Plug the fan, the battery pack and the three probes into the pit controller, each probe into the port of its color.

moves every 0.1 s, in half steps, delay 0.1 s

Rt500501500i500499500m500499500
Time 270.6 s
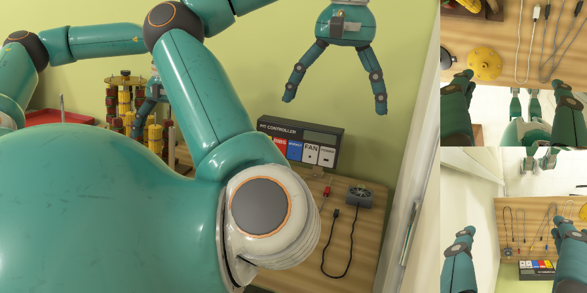C521 R548538413501600500408500539126t500425646i512574647m488574647e483516411 L472582480500600501592500461126t500575645i512426647m488426647e398537475

R504510502t500509500i500491500m500491500 L500488500
R508528505t500512500i500488500m500488500 L500470500
R514552510502498499500t500511500i500489500m500489500 L499448498
R520572516502496499500t500508499i500490499m500490499 L494426494
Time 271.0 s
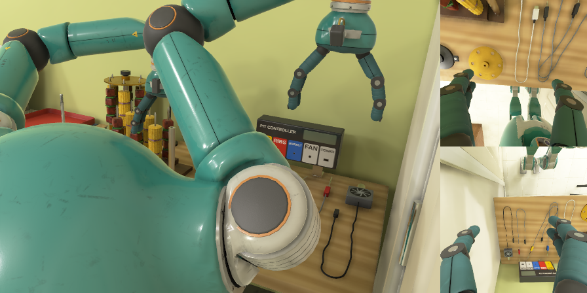C521 R549542414501600501408500539112t500435646i512564647m488564647e483517412 L472577480500600501592500461126t500575645i512426647m488426647e399536474

R522586519504496500500t500507500i500489500m500489500e500536522 L487412487e499450479
R525592520504496500500t500506500i500489500m500489500e500536522 L480408480e491438470
R524592518503496498500t500506500i500488500m500488500e502540522 L470412472e480436465
R524588518503496498500t500507500i500489500m500489500e505542523 L461422465e472450468
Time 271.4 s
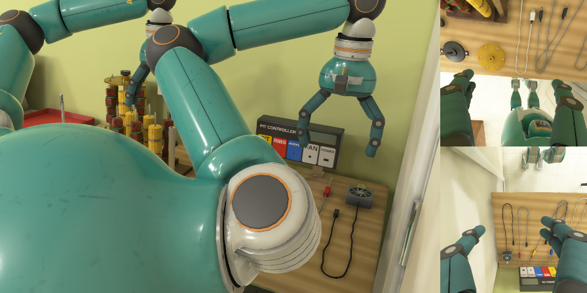C521 R554561418501600503407500536092t500443646i512552647m488552647e483525417 L468559477500600501592500461126t500575645i512426647m488426647e398526470

R520574516503496498500t500507500i500489500m500489500e509538521 L461442465
R515558512t500508500i500488500m500488500e507528515 L469460470
R510532508t500509500i500488500m500488500 L481480481
R504512502t500509500i500488500m500488500
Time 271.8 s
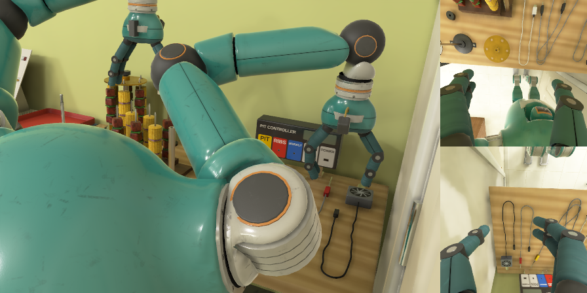C521 R558575421502600504406500534071t500451646i512539647m488539647e485532421 L461548470500600501592500461126t500575645i512426647m488426647e393519465

Rt500509500i500488500m500488500 L499498498
R500500500t500509500i500488500m500488500
Rt500512500i500487500m500487500
Rt500512500i500494500m500494500 B501501501
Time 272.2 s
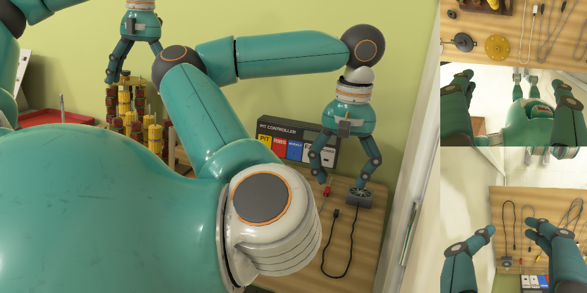C521 R558576421502600505406500534046t500462646i512525647m488525647e485533421 L461547470500600501592500461126t500575645i512426647m488426647e392519464

Rt500512500i500495500m500495500 B504505502
Rt500513500 B508510504
Rt500505499i500494499m500494499 B513515507
Rt500515494i500486495m500486495 B517519510
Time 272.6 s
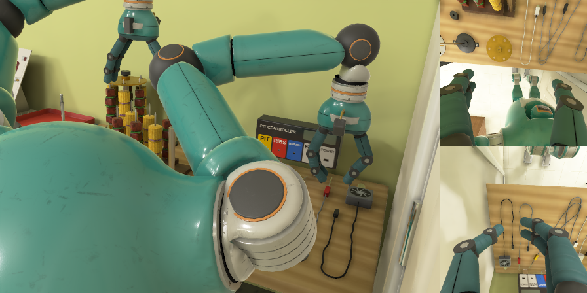C521 R556576425502600505406500533026t500476646i512519647m488519647e483533424 L458547473500600501592500462126t500575645i512426647m488426647e390519466

Rt500504499i500498499m500498499 B520523512
Rt500513496i500493497m500493497 B523527513
Rt500497503i500507503m500507503 B526531514
Ri500506502m500506502 B528534516
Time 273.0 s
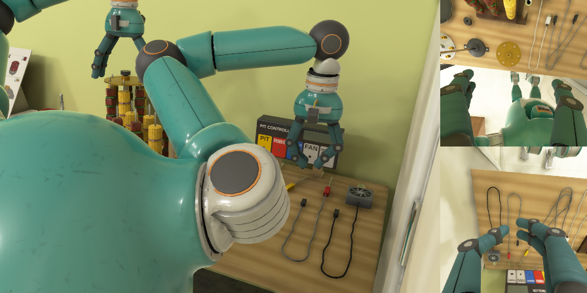C521 R547576441502600505405500530008t500486643i512511644m488511644e475533436 L448547485500600501594500465126t500575645i512426647m488426647e381519475

B530536517
B531537518
B532538518
B532538519
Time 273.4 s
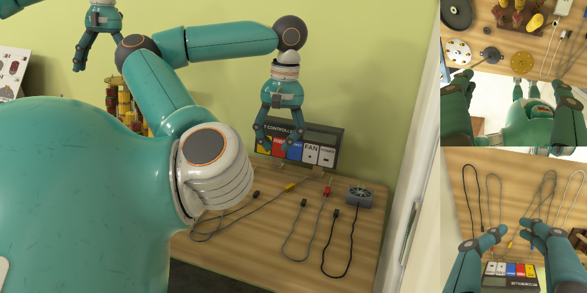C521 R533576464502600505403500525019t500481646i512517647m488517647e462533454 L432547503500600501595500470126t500575645i512426647m488426647e366519489

B532538519
B531537518
B529535517
B528533516
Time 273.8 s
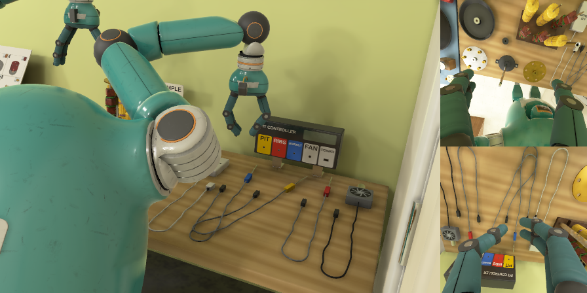C521 R517576487501600505402500520020t500481646i512518647m488518647e447533473 L414547520500600501597500475126t500575645i512426647m488426647e349519503

B526530515
B523527513
B519523511
B515519509
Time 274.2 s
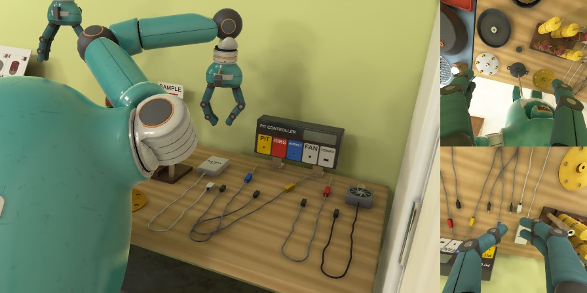C521 R504576504501600505401500515020t500481646i512518647m488518647e433533488 L399547533500600500598500479126t500575645i512426647m488426647e334519513

B512514507
B508509504
L502500499 B504504502
hold
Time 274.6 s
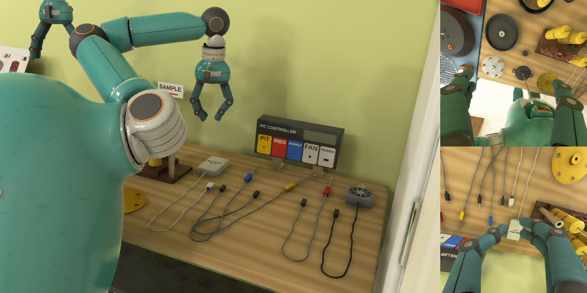C521 R498576511501600505401500514020t500481646i512518647m488518647e427533495 L393547538500600500598500481126t500575645i512426647m488426647e327519518

hold
hold
hold
hold
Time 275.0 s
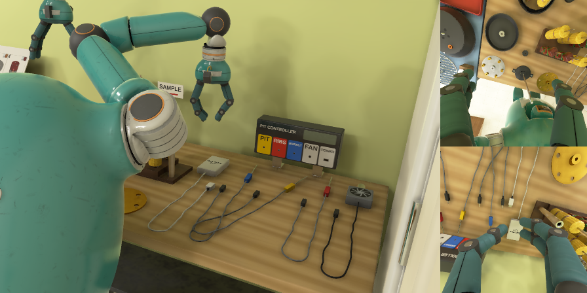C521 R498576511501600505401500514020t500481646i512518647m488518647e427533496 L393547538500600501598500481126t500575645i512426647m488426647e327519518

E488498
E462493
E433487
E414483
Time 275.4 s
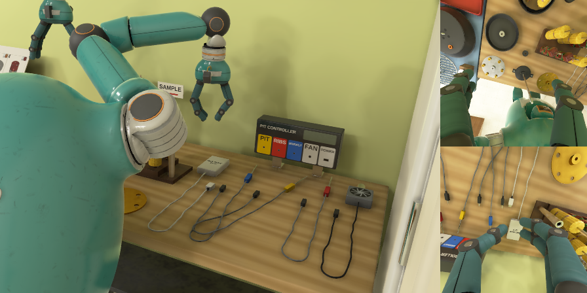C521 R498576511501600505401500514020t500481646i512518647m488518647e427533496 L393547538500600501598500481126t500575645i512426647m488426647e327519518

E417484
E440489
hold
hold
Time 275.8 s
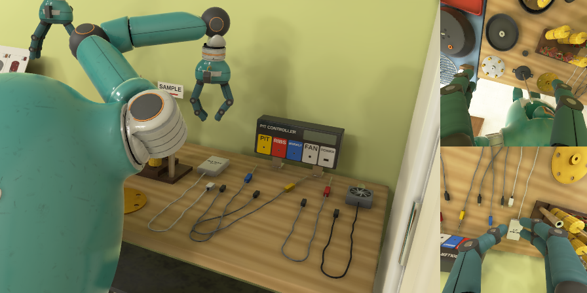C521 R498576511501600505401500514020t500481646i512518647m488518647e427533496 L393547538500600501598500481126t500575645i512426647m488426647e327519518

hold
hold
hold
hold
R513514496
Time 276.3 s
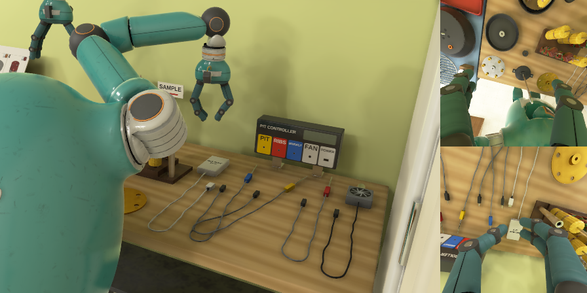C521 R498576511501600505401500514020t500481646i512518647m488518647e427533496 L393547538500600501598500481126t500575645i512426647m488426647e327519518

R527532490
R544552484500504500500
R557566483500508500500
R562574480500512500500
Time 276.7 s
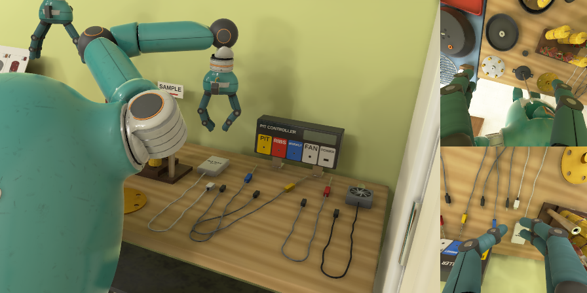C521 R505584509501600505401500515020t500481646i512518647m488518647e430535499 L393547538500600501598500481126t500575645i512426647m488426647e327519518

R564576479500514500500e555522538
R565576477500516500500e560522537
R564574476501514499500
R562574477501512499500
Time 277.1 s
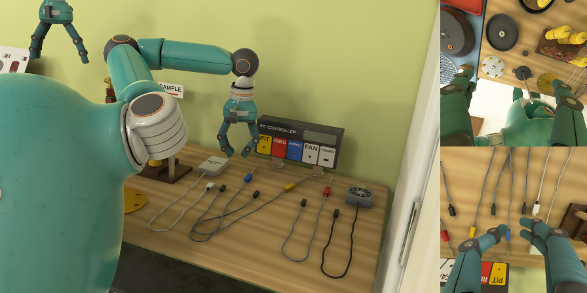C521 R519600504501600505403500526020t500481646i512518647m488518647e443540507 L393547538500600501598500481126t500575645i512426647m488426647e327519518

R559570480500510500500
R549556484500506500500
R535540487
R517520494
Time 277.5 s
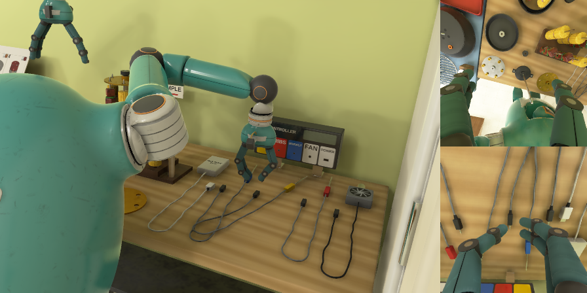C521 R530614500501600505405499531020t500481646i512518647m488518647e457547514 L393547538500600501598500481126t500575645i512426647m488426647e327519518

hold
hold
hold
hold
hold
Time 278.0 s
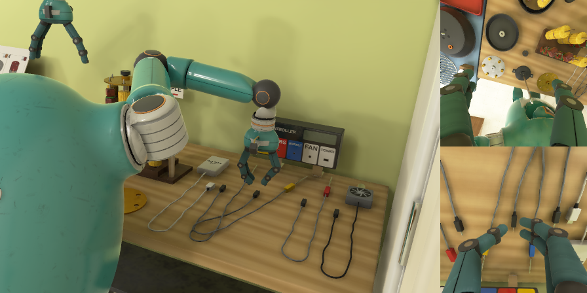C521 R532615500501600505405500531020t500481646i512518647m488518647e460549514 L393547538500600501598500481126t500575645i512426647m488426647e327519518

hold
R499514501
R500530503
R500542503
R500544503
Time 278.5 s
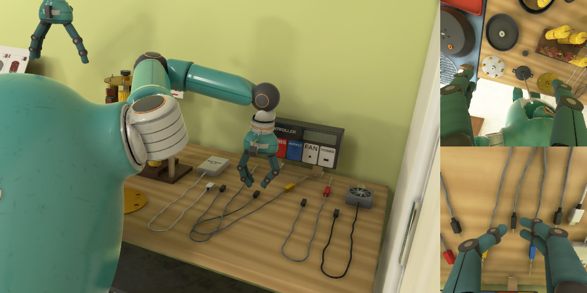C521 R531618500501600505405500531020t500481646i512518647m488518647e460551515 L393547538500600501598500481126t500575645i512426647m488426647e327519518

R499534501e504516501
R500520500e499508501
R500510500e503502500
hold
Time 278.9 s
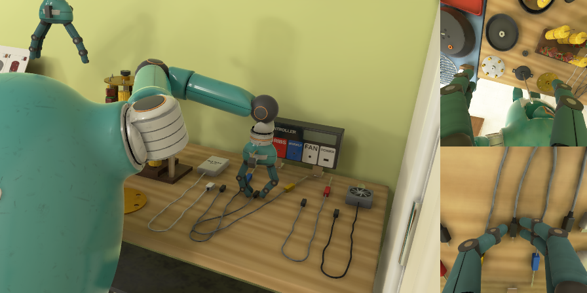C521 R532625501501600505405500531019t500481646i512518646m488518647e460555515 L393547538500600501598500481126t500575645i512426647m488426647e327519518

hold
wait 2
R499504499t500505500i500496500m500495500
R500502497
R500502497500498500500m500495500
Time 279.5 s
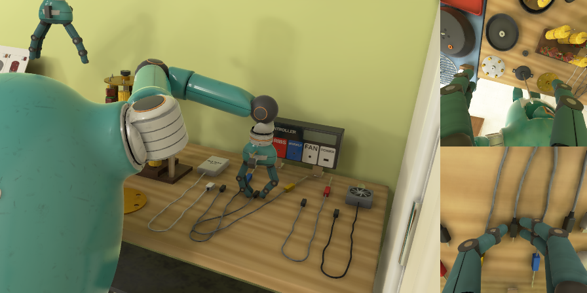C521 R532625501501600505405500531019t500481646i512518646m488517647e460555515 L393547538500600501598500481126t500575645i512426647m488426647e327519518

R499502499t500505500i500496500m500495500
R499502499500500500500t500505500i500496500m500495500
Rt500505500i500496500m500495500
Rt500501499i500499500m500499499
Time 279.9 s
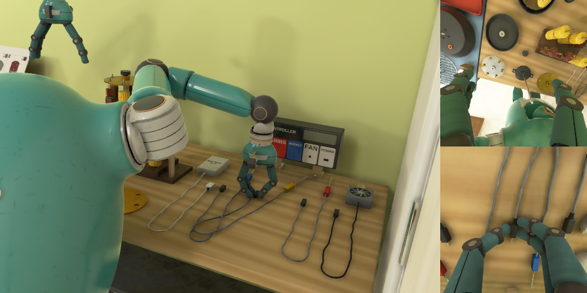C521 R532625500502600505405500530009t500487646i512514646m488512647e460555515 L393547538500600501598500481126t500575645i512426647m488426647e327519518

Rt500510495i500493497m500492496
Rt500520490i500486494m500485493
Rt500526485i500481491m500480490
Rt500524486
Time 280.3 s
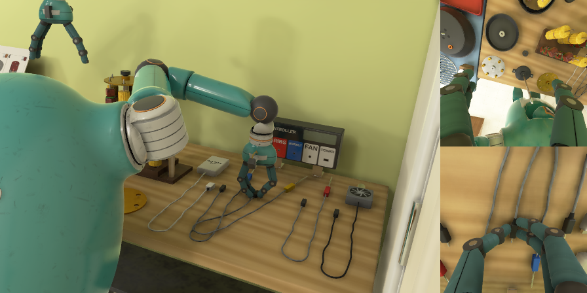C521 R531625500502600505405500530006t500488645i512512646m488511646e460555515 L393547538500600501598500481126t500575645i512426647m488426647e327519518

Rt500524486m500480490
Rt500523487
R500498500
R499488501
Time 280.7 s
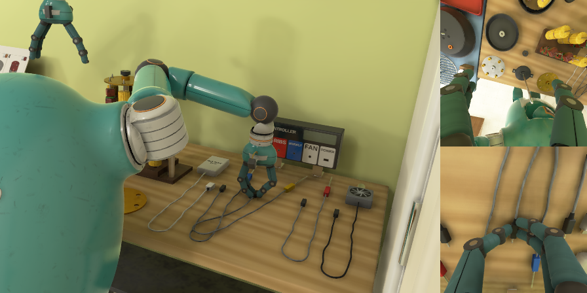C521 R531625500502600505405500531004t500490644i512512646m488511646e460555515 L393547538500600501598500481126t500575645i512426647m488426647e327519518

R500474503
R500452514
R502438530500498500500
R503436557497496500500
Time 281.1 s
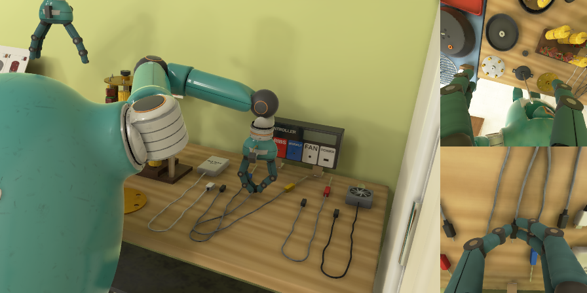C521 R531620502501600505405500531004t500490644i512512646m488511646e459551515 L393547538500600501598500481126t500575645i512426647m488426647e327519518

R506446579497496500500
R509458593
R512472593500498500500e511488500
R513484578500498500500
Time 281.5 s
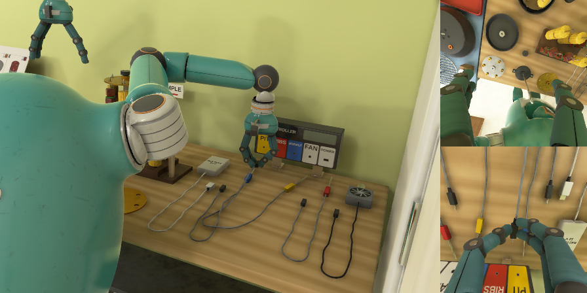C521 R532608517502600504404500528004t500490644i512512646m488511646e458547514 L393547538500600501598500481126t500575645i512426647m488426647e327519518

R514492554
R509498528
hold
hold
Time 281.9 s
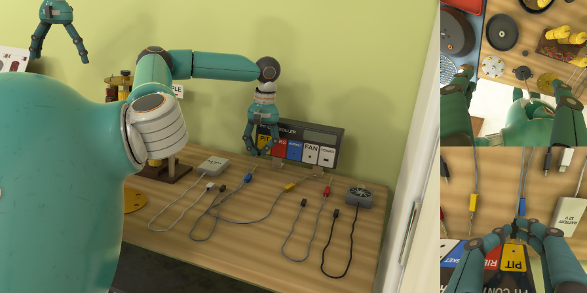C521 R535605529501600503404501528004t500490644i512512646m488511646e461546514 L393547538500600501598500481126t500575645i512426647m488426647e327518518

hold
hold
hold
hold
R503500511499496501500
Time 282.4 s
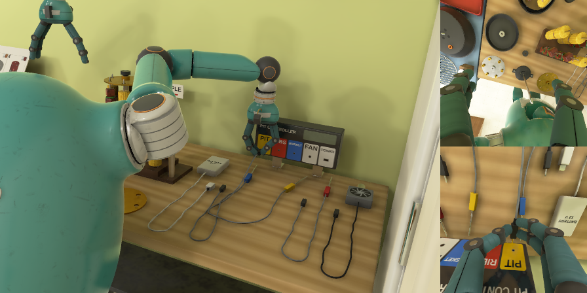C521 R535605529502600504404500528004t500490644i512512646m488511646e461546514 L393547538500600501598500481126t500575645i512426647m488426647e326518518

R506500525497494500500
R507502524
R507502518
R507500516
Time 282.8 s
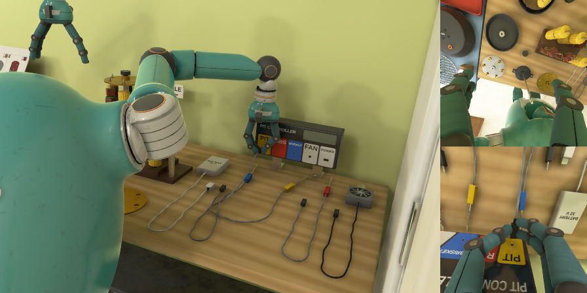C521 R536606533501600502403501525004t500490644i512512646m488511646e463547515 L393547538500600501598500481126t500575645i512426647m488426647e326518518

R507498516
R507500516
R509500517
R509500517
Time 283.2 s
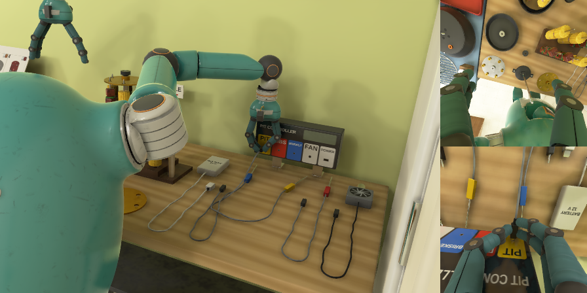C521 R537606536501600502403501525004t500490644i512512646m488511646e465548515 L393547538500600501598500481126t500575645i512426647m488426647e326518518

R509500520
R511500523
R513500524
hold
